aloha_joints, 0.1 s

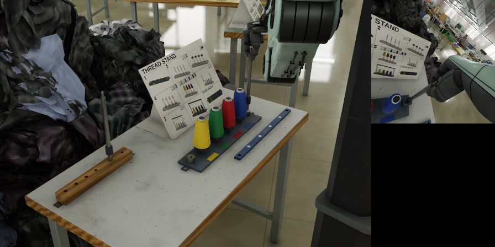R joints 54 47 61 18 -71 -28, 602 -579 1045, 6 -5 -100, 89 -44 7, 2, tips 21 40 148, 23 70 150, 8 54 76, -14 52 67. Torso joints 728. Camera -336 761 1695, 60 -62 -51, -72 -69 -1
[0.936, 0.820, 1.070, 0.310, -1.238, -0.484, 0.02, 0.021, 0.040, 0.148, 0.023, 0.070, 0.150, 0.008, 0.054, 0.076, -0.014, 0.052, 0.067, 0.728]

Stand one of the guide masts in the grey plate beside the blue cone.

[0.934, 0.830, 1.051, 0.306, -1.242, -0.482, 0.00, 0.023, 0.054, 0.144, 0.024, 0.056, 0.145, 0.008, 0.054, 0.076, -0.014, 0.052, 0.068, 0.728]
